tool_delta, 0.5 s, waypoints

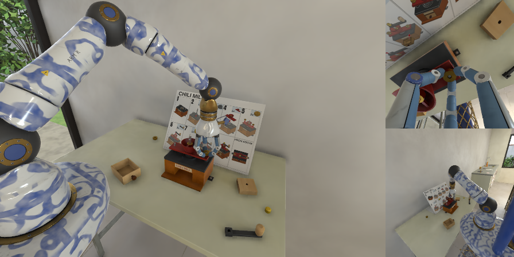R 63 401 560, 0 100 0, 5 0 -100, 19, tips 0 -19 146, 18 6 146, -9 10 145. Base. Camera 530, 2 47 88, 100 -3 0

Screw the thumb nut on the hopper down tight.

R499498498500500536486t500519490i473491484m515479486 B500500500
